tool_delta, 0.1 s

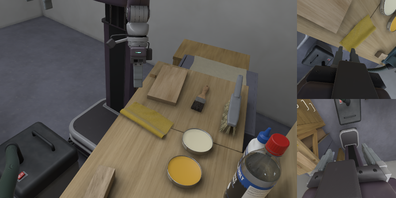R -360 316 862, 0 100 0, -82 0 57, 94. L 8 486 657, 7 92 -38, 4 -38 -92, 26. Camera 1453, 6 65 76, 100 -9 0

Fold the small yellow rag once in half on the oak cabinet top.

R500500500500500500500 L502514464500500500500
